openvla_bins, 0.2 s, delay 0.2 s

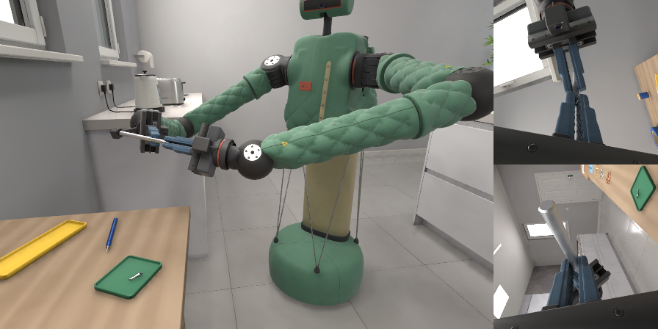R -222 -61 677, 42 30 -86, -15 95 27, 9. L -182 -51 659, -96 -19 22, -24 94 -22, 5. Camera 348, -1 -95 -31

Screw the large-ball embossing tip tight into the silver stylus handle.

128 128 128 128 128 128 0 127 128 128 46 111 145 0
